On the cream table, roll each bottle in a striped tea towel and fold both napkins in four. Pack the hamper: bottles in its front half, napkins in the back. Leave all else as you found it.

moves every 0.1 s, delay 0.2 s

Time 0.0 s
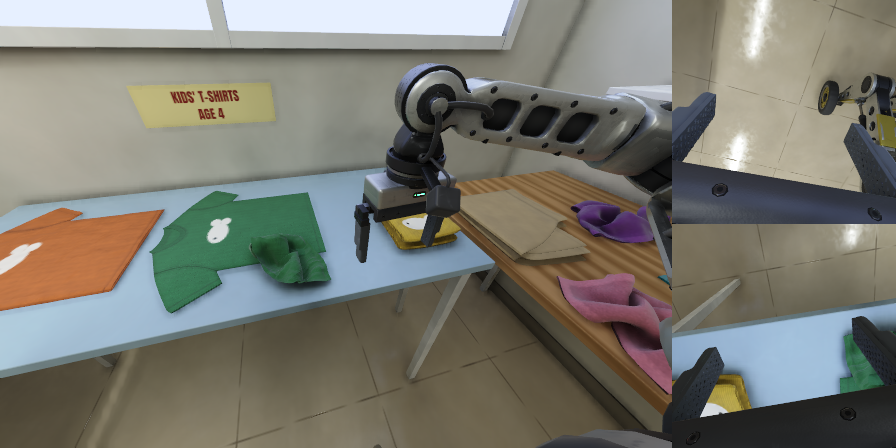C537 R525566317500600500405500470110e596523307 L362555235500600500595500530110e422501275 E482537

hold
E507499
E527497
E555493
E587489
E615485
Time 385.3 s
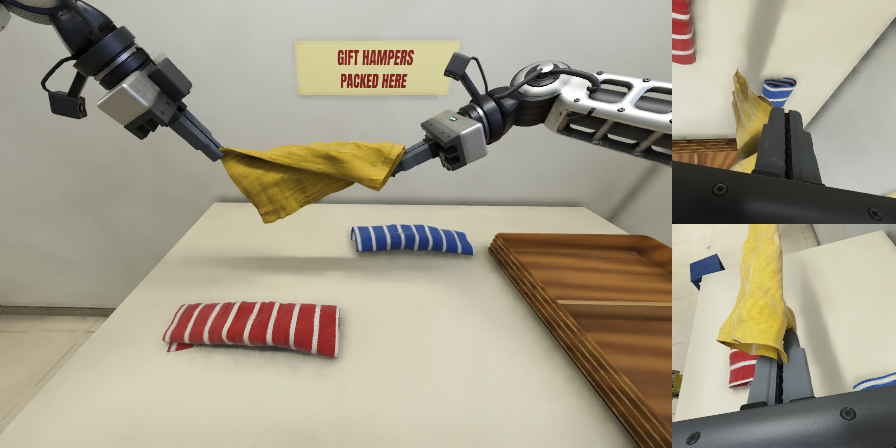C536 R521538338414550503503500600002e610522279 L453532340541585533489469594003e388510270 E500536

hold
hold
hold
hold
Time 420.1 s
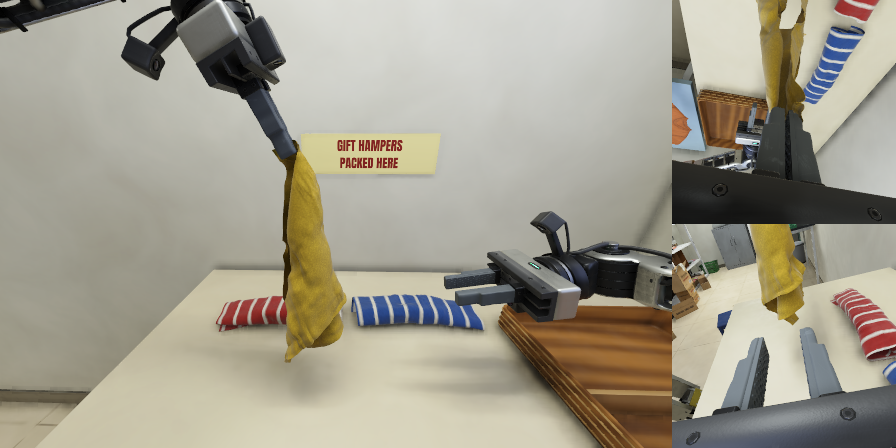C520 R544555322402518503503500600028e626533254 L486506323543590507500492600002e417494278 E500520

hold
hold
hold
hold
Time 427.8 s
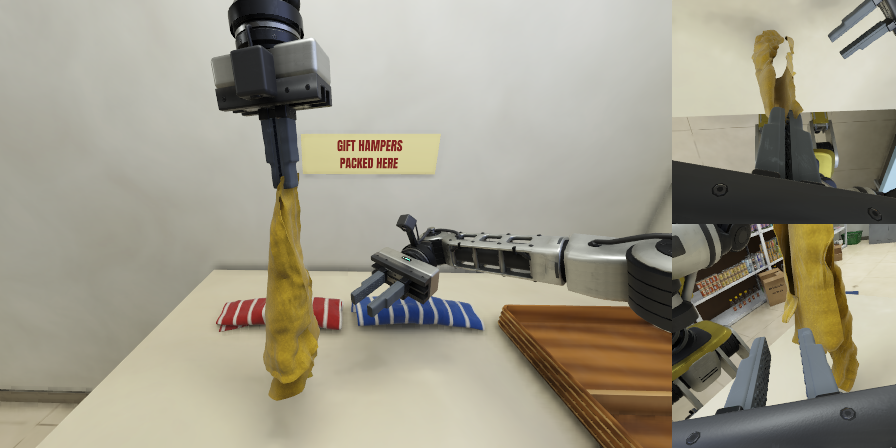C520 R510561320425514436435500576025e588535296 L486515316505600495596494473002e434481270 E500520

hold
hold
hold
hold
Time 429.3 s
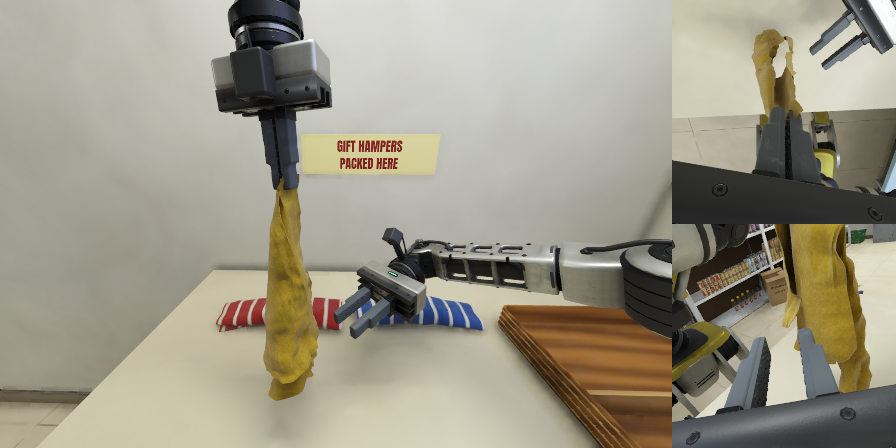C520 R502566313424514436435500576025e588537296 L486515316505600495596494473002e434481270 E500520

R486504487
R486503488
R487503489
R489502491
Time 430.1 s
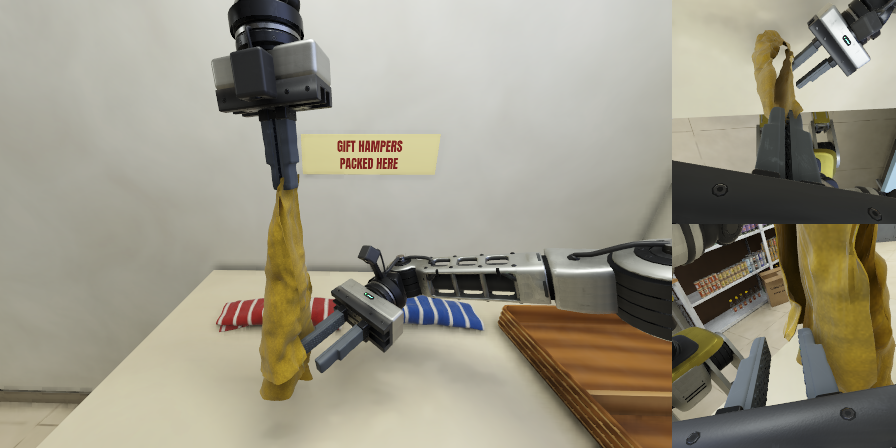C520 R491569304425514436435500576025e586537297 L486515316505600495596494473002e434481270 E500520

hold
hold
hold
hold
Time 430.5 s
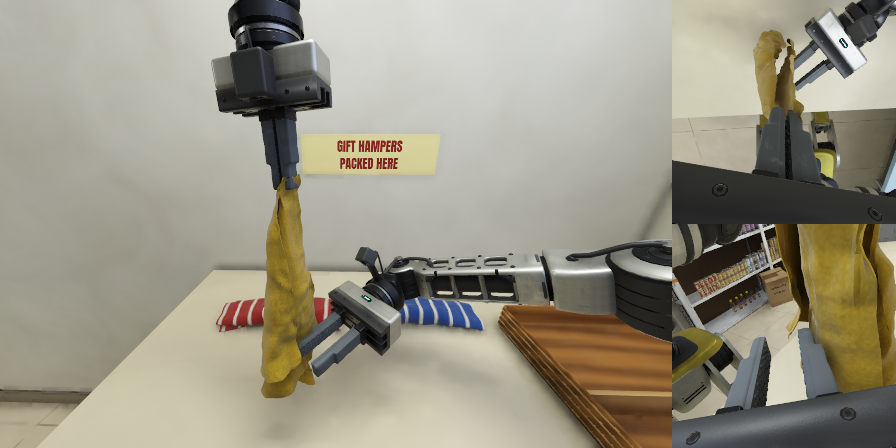C520 R491569304424514436435500576025e586537297 L486515316505600495596494473002e434481270 E500520

hold
hold
hold
hold
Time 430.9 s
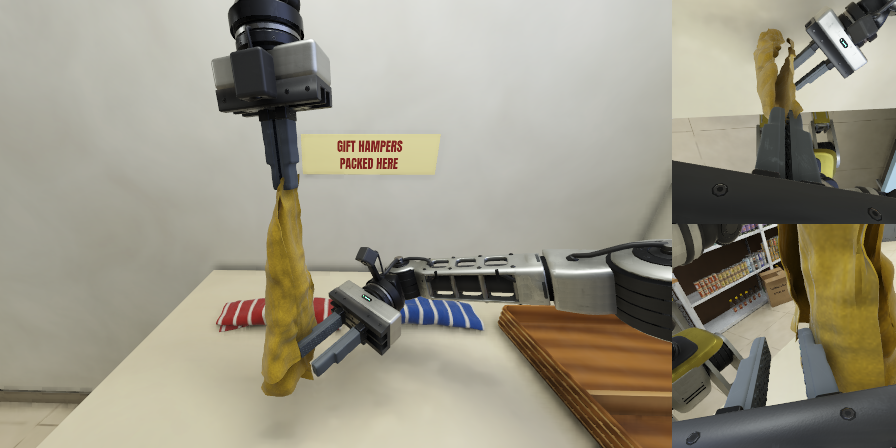C520 R491569304424514436435500576025e586537297 L486515316505600495596494473002e434481270 E500520

hold
hold
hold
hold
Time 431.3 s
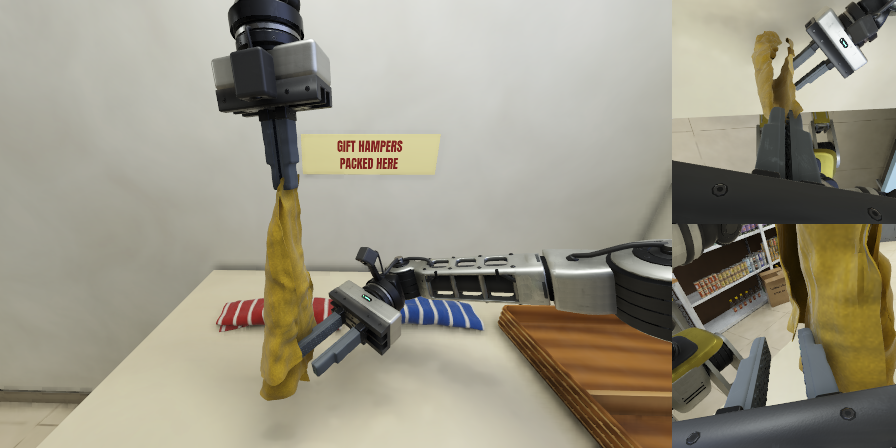C520 R491569304424514436435500576025e586537297 L486515316505600495596494473002e434481270 E500520

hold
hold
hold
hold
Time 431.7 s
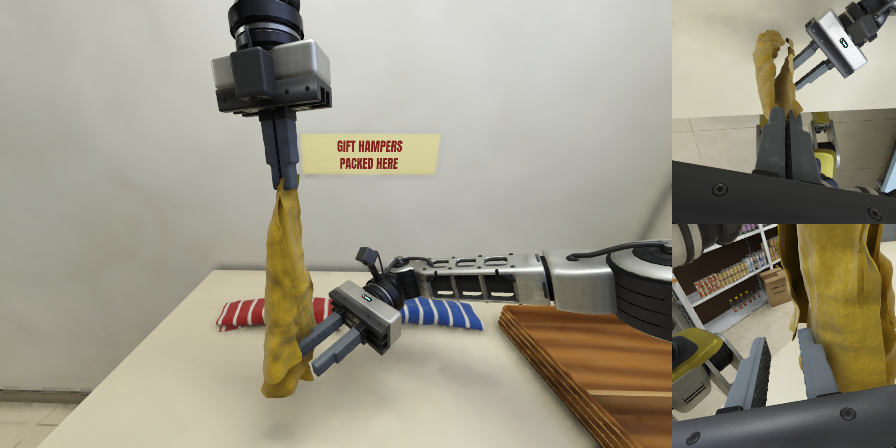C520 R491569304424514436435500576025e586537297 L486515316505600495596494473002e434481270 E500520

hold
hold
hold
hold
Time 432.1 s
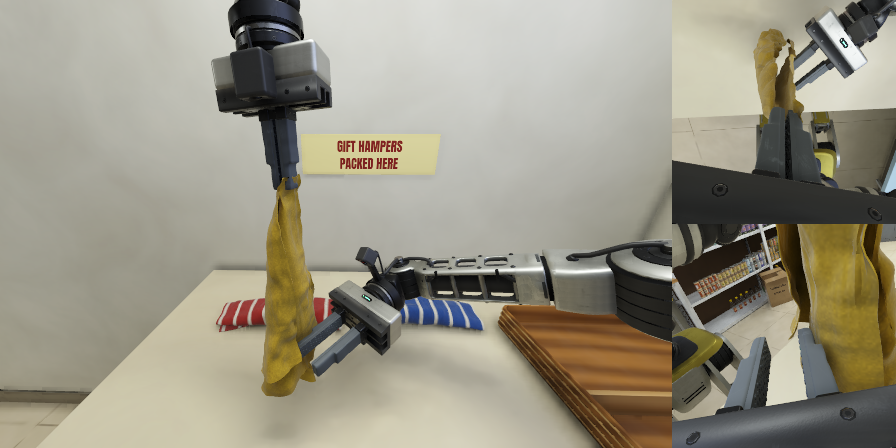C520 R491569304424514436435500576025e586537297 L486515316505600495596494473002e434481270 E500520

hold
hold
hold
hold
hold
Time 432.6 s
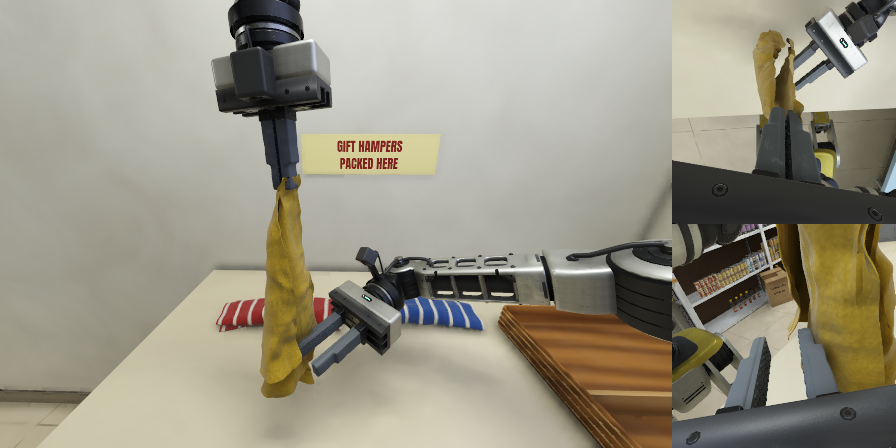C520 R491569304424514436435500576025e586537297 L486515316505600495596494473002e434481270 E500520

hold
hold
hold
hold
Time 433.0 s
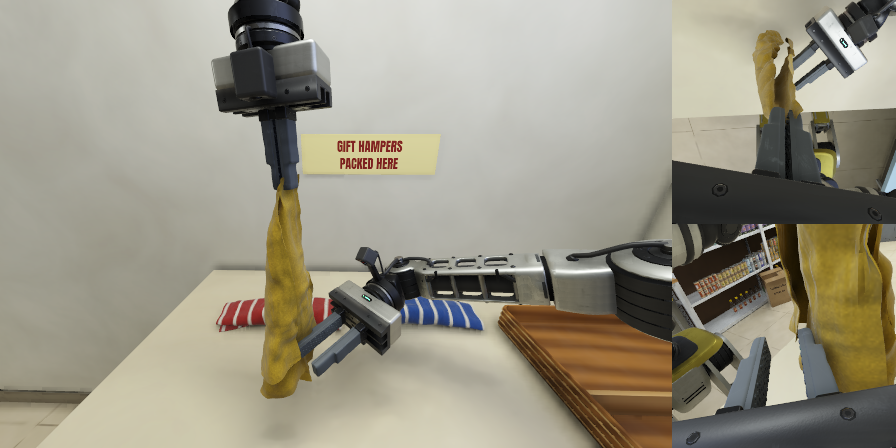C520 R491569304424514436435500576025e586537297 L486515316505600495596494473002e434481270 E500520

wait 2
R499500499
R498500498
R497500497
R497500497
R496500496
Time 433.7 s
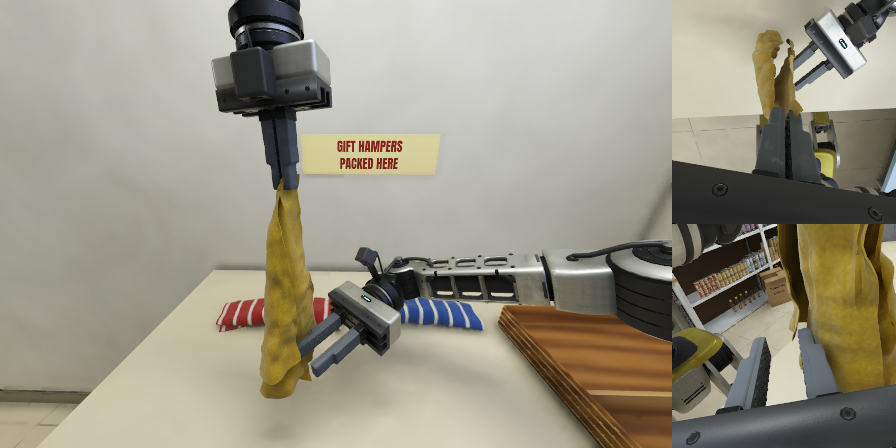C520 R490569303424514436435500576025e586537297 L486515316505600495596494473002e434481270 E500520

R496500497
R497500498
R498500498
hold
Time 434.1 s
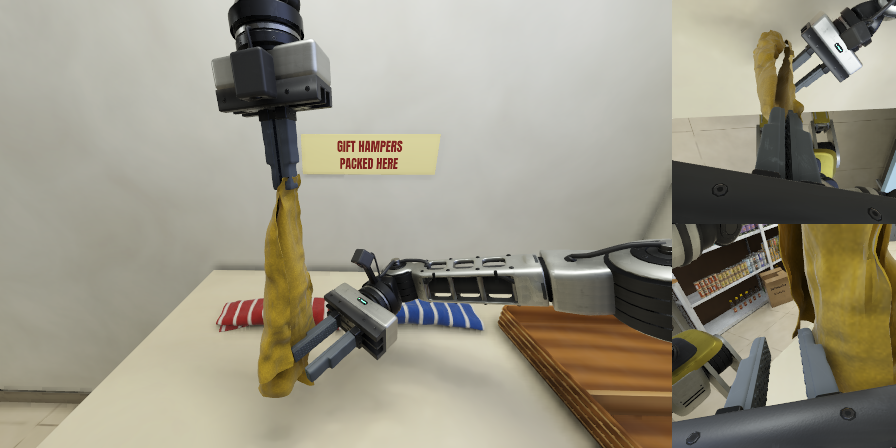C520 R489569302424514436435500576025e586537298 L486515316505600495596494473002e434481270 E500520

R500500499
hold
hold
hold
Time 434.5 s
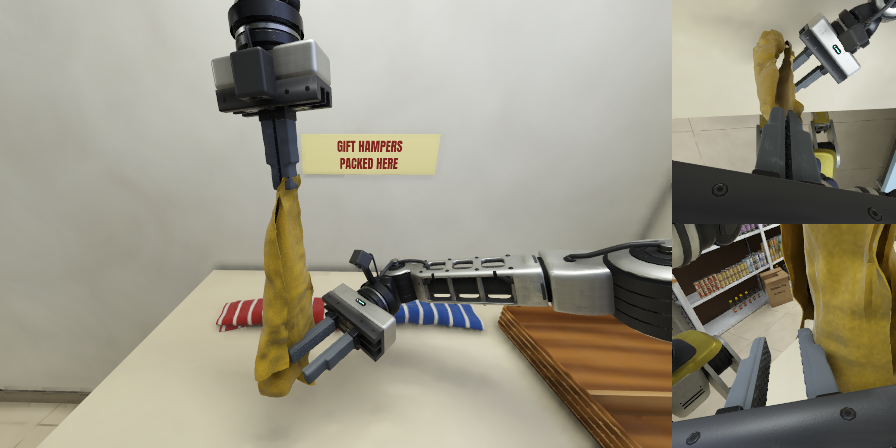C520 R488569301424514436435500576025e586537298 L486515316505600495596494473002e434481270 E500520

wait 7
R500501501
R500502501
R501503502
R501503503
R501504503
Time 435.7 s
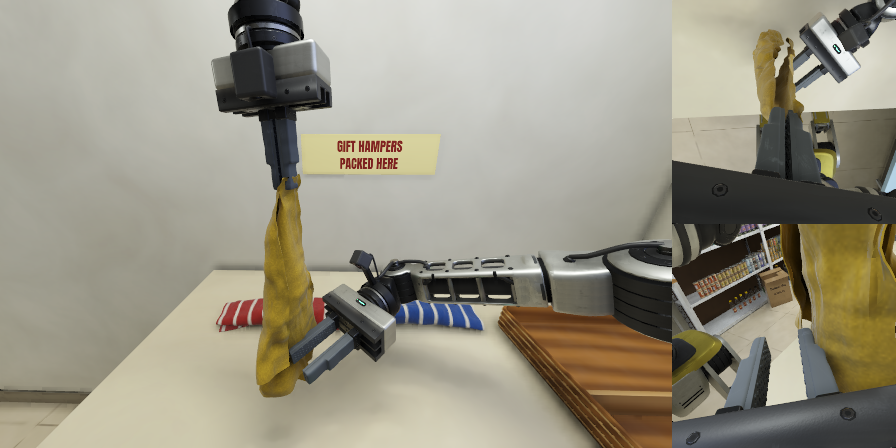C520 R489570302424514436435500576025e585537298 L486515316505600495596494473002e434481270 E500520

R501505504
R501505504
R501505503
R501503502
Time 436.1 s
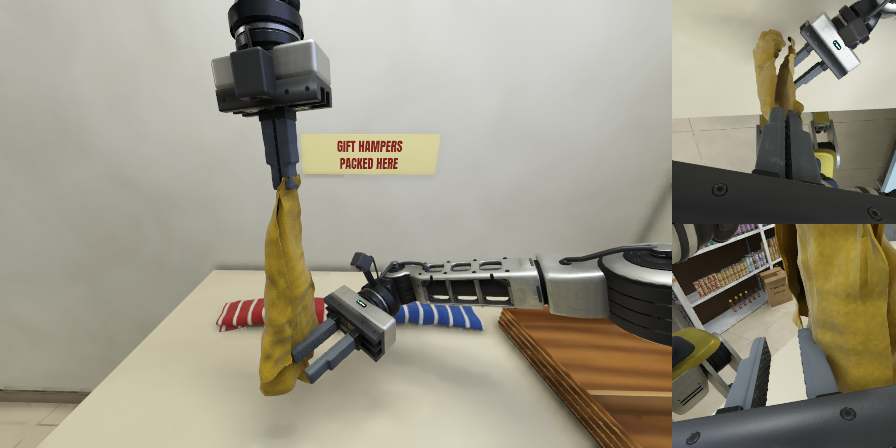C520 R489572303425514436435500576025e585539298 L486515316505600495596494473002e434481270 E500520

R501502501
hold
hold
hold
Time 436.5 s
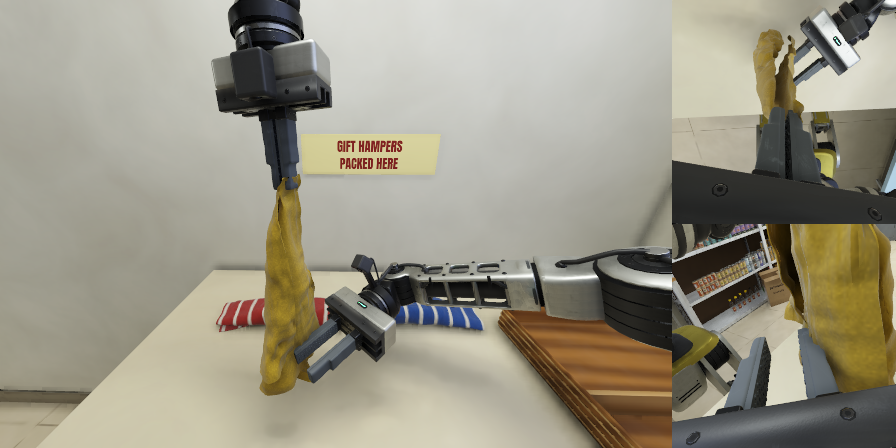C520 R489573304424514436435500576025e584539298 L486515316505600495596494473002e434481270 E500520

hold
hold
hold
hold
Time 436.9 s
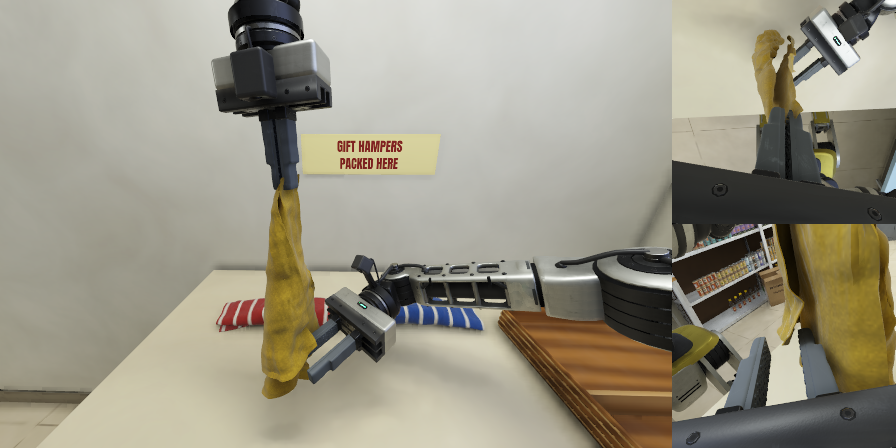C520 R489573304424514436435500576025e584539298 L486515316505600495596494473002e434481270 E500520

hold
hold
hold
hold
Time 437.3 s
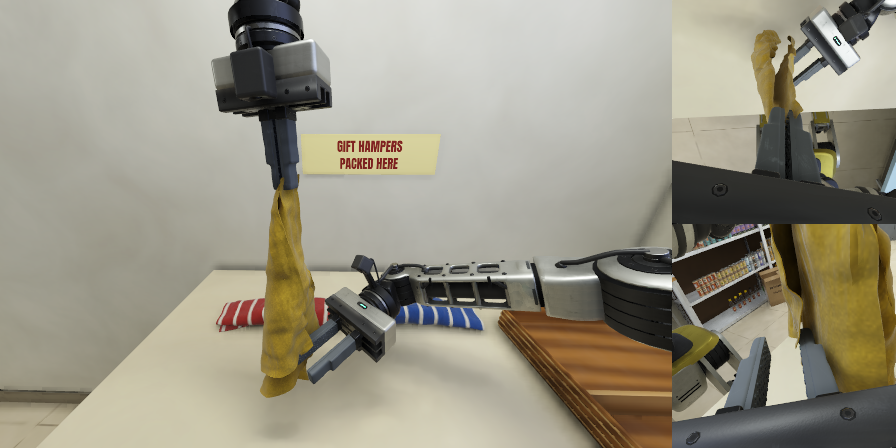C520 R489573304424514436435500576025e584539298 L486515316505600495596494473002e434481270 E500520

hold
hold
hold
R500499501
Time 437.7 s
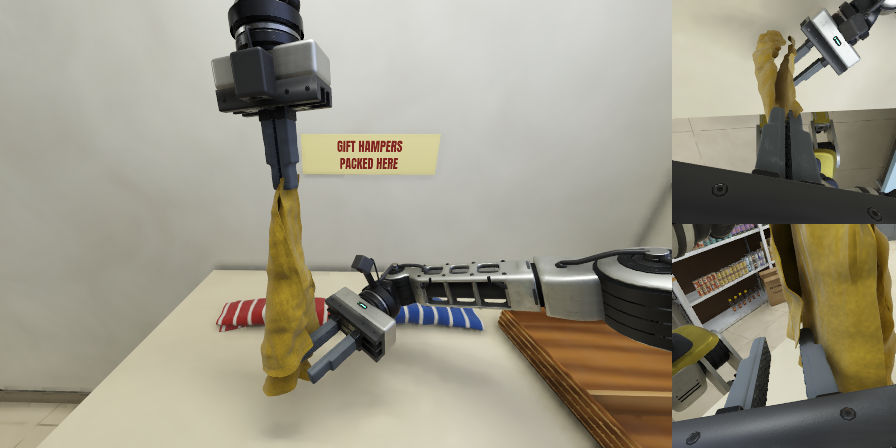C520 R490573304424514436435500576025e585539298 L486515316505600495596494473002e434481270 E500520

R499498501
R498497501e497496501
R498496501e497495501
R498494500
R499493499
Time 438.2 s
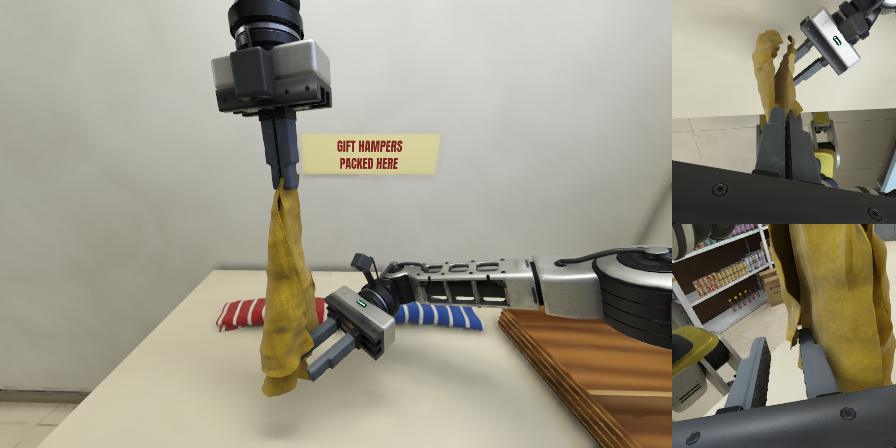C520 R489572304425514436435500576025e584538298 L486515316505600495596494473002e434481270 E500520

R499494499
R499495500
R499497500
R500498499
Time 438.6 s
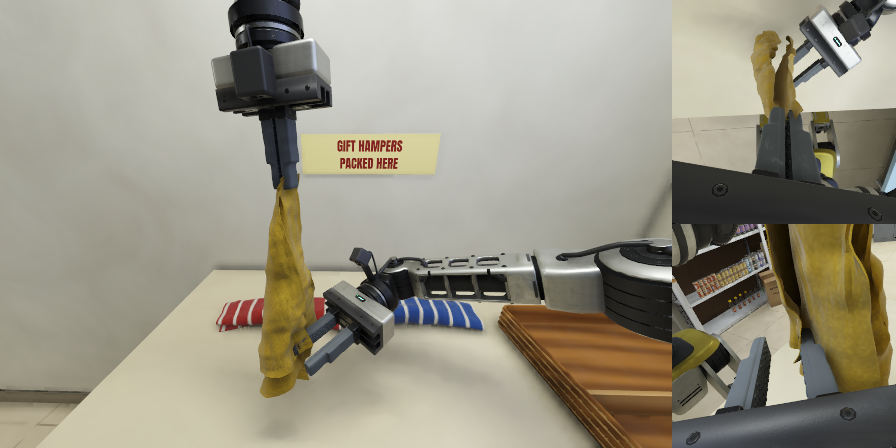C520 R488569304424514436435500576025e584537298 L486515316505600495596494473002e434481270 E500520

hold
R500499500
hold
hold
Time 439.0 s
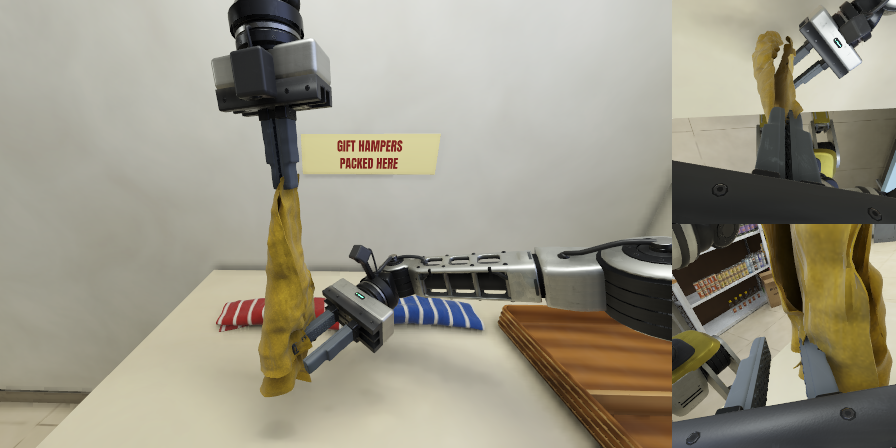C520 R488568304424514436435500576025e584536298 L486515316505600495596494473002e434481270 E500520

hold
R499500501
R498500502
R498500502
R497501503
R497502505
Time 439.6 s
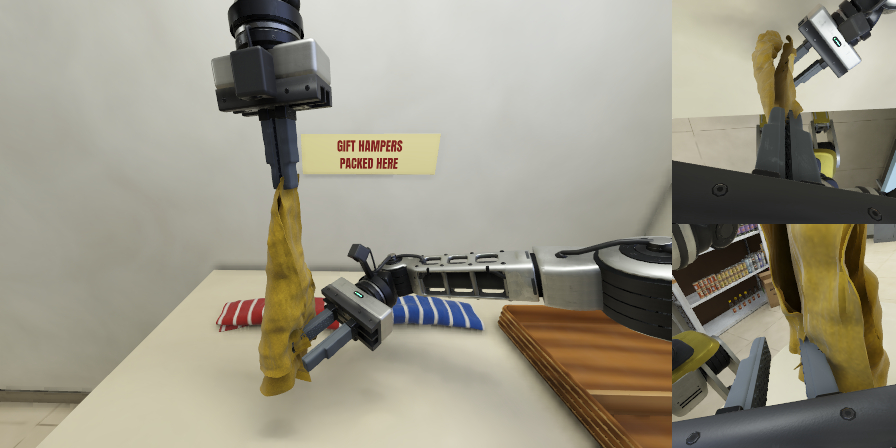C520 R488568305425514436435500576025e583536298 L486515316505600495596494473002e434481270 E500520

R497502506
R499503504
R500505502
R501504501
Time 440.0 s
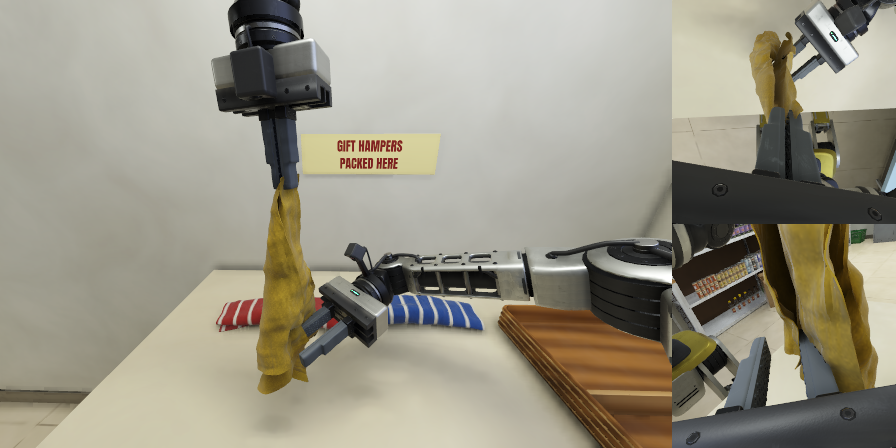C520 R487569307424514436435500576025e581537299 L486515316505600495596494473002e434481270 E500520

R501502501
hold
hold
hold
hold
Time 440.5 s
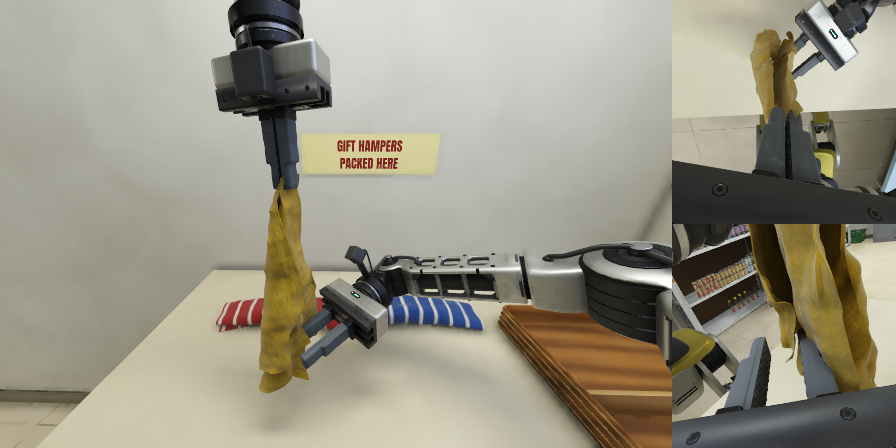C520 R487570307424514436435500576025e581538299 L486515316505600495596494473002e434481270 E500520

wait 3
R500500500499500499500
R500500500498500498500
R499500501496501496500
R499500501493501495500
R500500500492502493500
R500500500491502492500e497494501
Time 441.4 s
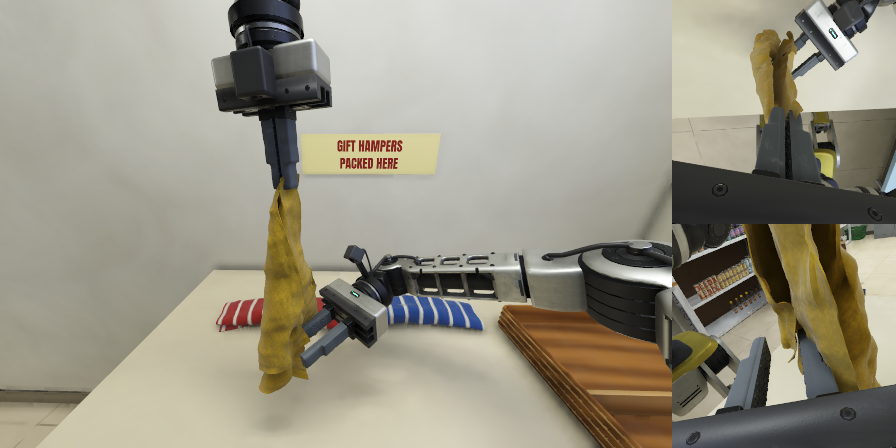C520 R487570307425514436436507577025e580538300 L486515316505600495596494473002e434481270 E500520

R499499501490502492500
R499500501490502492500
R499500500490502492500
R499500500490501491500
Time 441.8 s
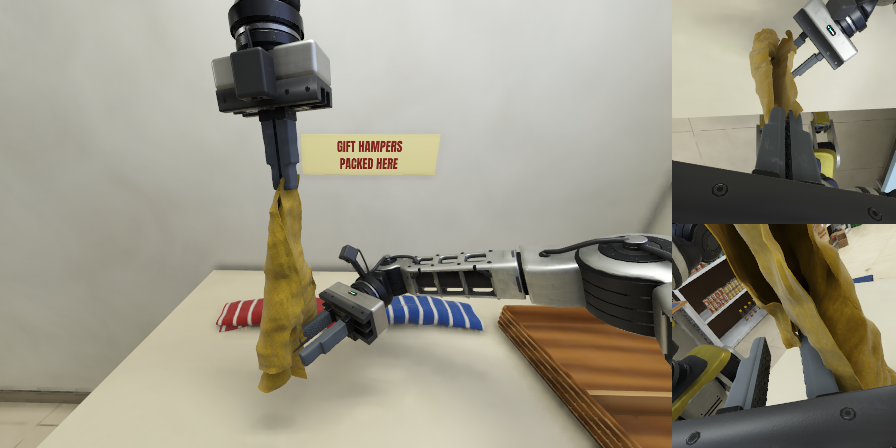C520 R487570308424514436440525576025e580536300 L486515316505600495596494473002e434481270 E500520

R499500501491501491500
R499500501491502492500
R500500501490502492500
R499500500490502492500e496493500
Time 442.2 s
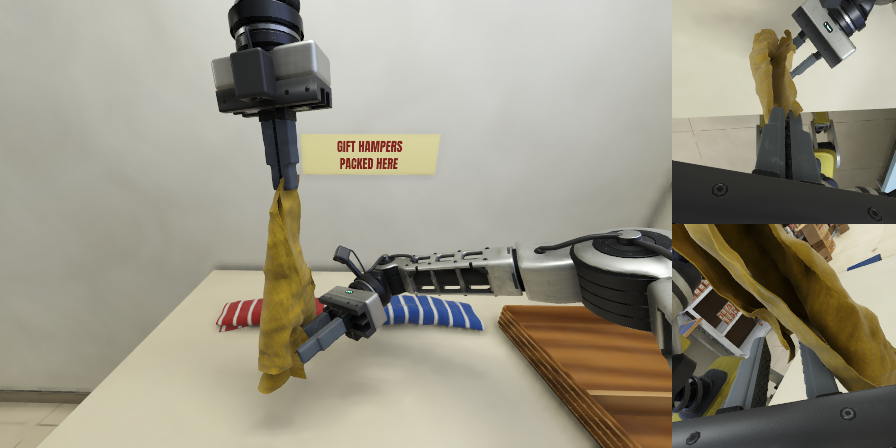C520 R486570308425514436447544572025e578534300 L486515316505600495596494473002e434481270 E500520

R499499500492502493500
R499499500493501494500
R500500501495501496500
R500501501497501497500
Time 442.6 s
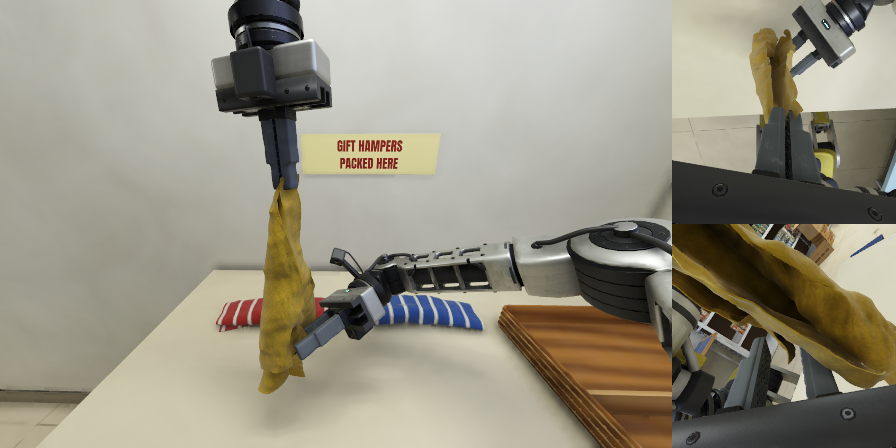C520 R486570308424514436455559567025e577532300 L486515316505600495596494473002e434481270 E500520

R500500500
hold
hold
hold
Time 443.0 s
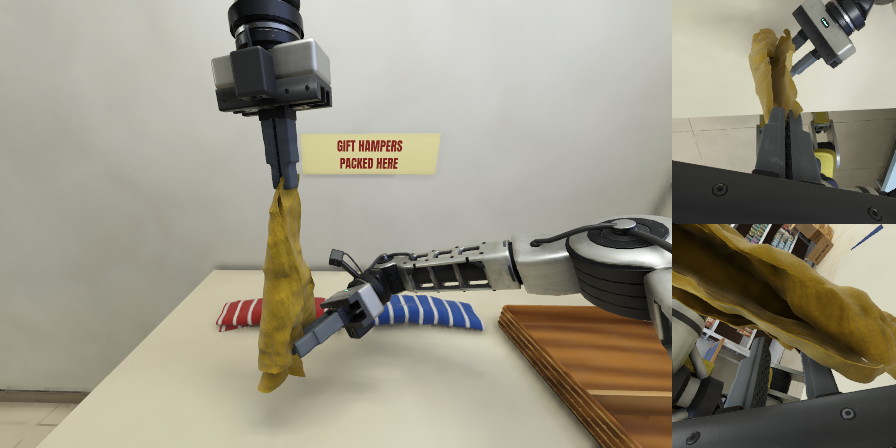C520 R486570308424514436457564564025e576532300 L486515316505600495596494473002e434481270 E500520

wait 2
R500501501500500500494
R499502502500500500490
R498502502500500500490
R499502502500500500490
R499502502
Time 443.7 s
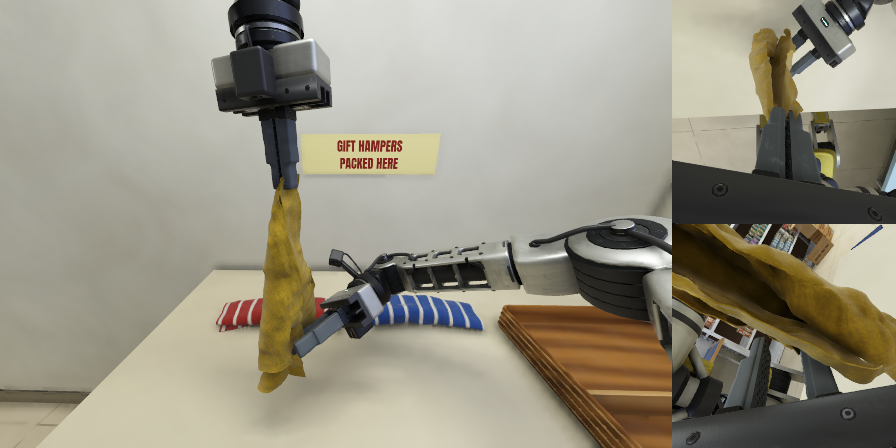C520 R485570309424514436457563565025e576532300 L486515316505600495596494473002e434481270 E500520

R498502502500500500490
R498502502500500500492
R499502502500500500494
hold
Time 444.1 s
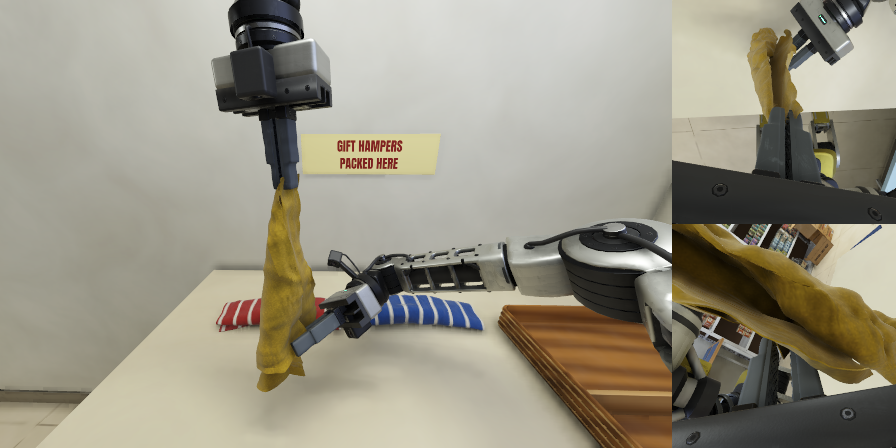C520 R485571310424514436457563565004e575533301 L486515316505600495596494473002e434481270 E500520

R500500500500500500495
hold
R500500500
hold
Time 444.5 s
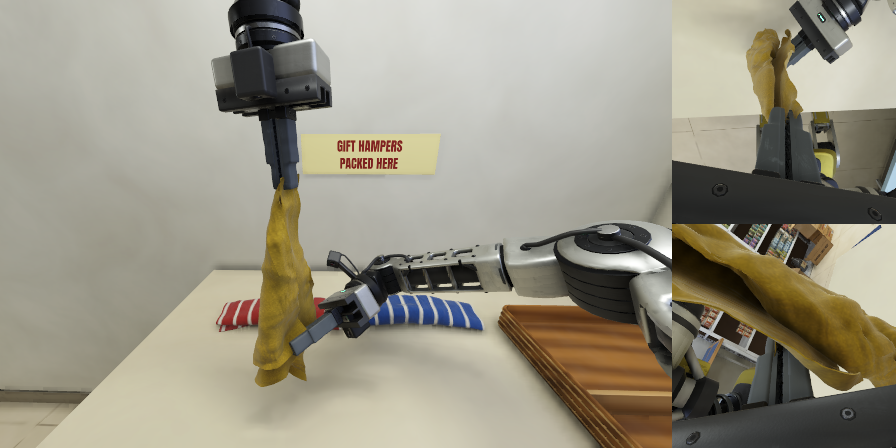C520 R485572310424514436457563564002e575533301 L486515316505600495596494473002e434481270 E500520

hold
hold
hold
hold
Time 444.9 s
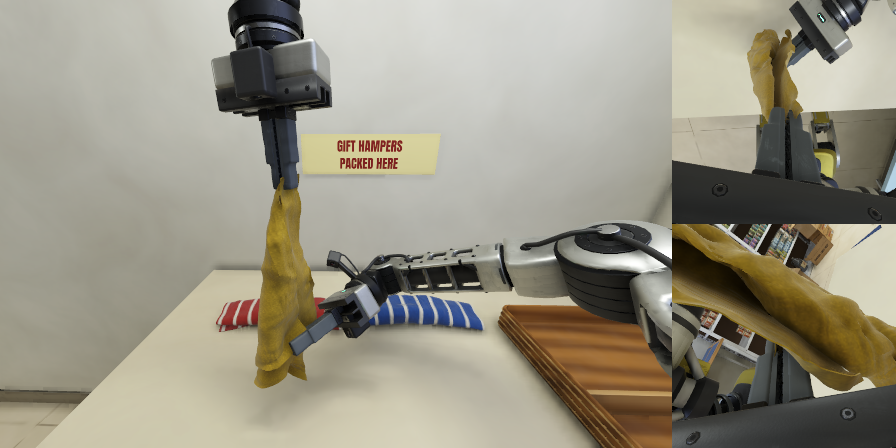C520 R485572310424514436457563565002e575533301 L486515316505600495596494473002e434481270 E500520

R501500500501500500500
R502499499503500501500
R504498499505501503500
R505497498506502504500
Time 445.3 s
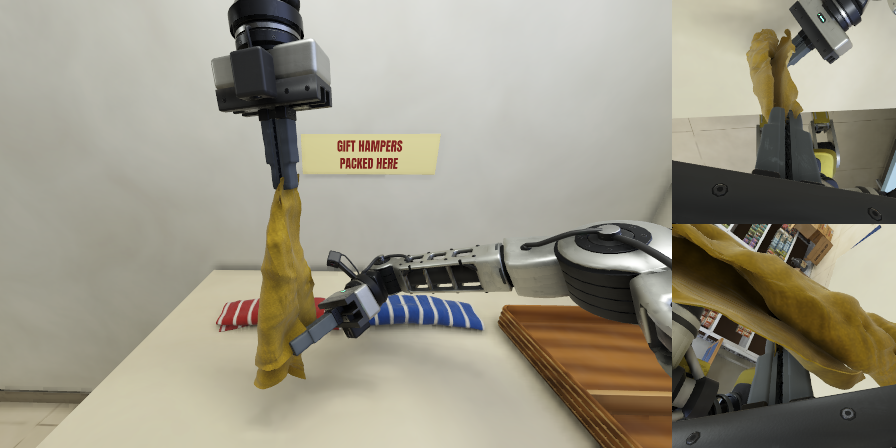C520 R485572310424515436457563565002e575533301 L486515316505600495596494473002e434481270 E500520

R506497498508502504500
R507496498510502504500
R508496499510503505500
R508496498510503505500
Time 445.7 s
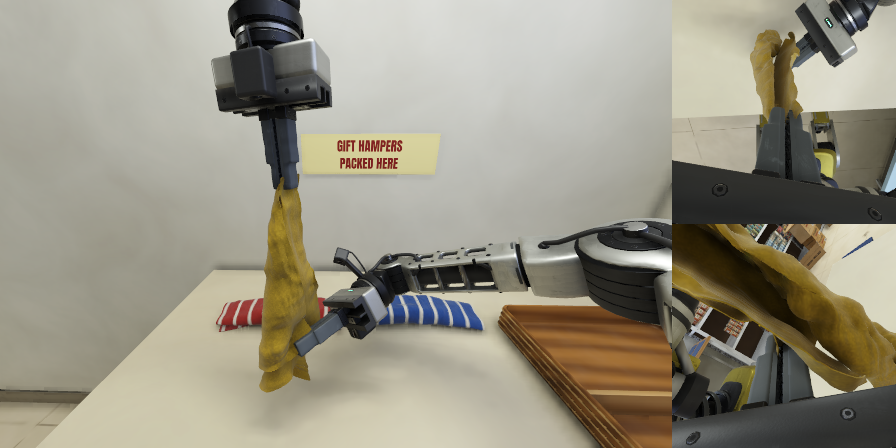C520 R487570309422517440456553573002e581531299 L486515316505600495596494473002e434481270 E500520

R508497498510503505500e514493493
R508496498510502505500e513494493
R508496498510502505500
R508496498510503505500
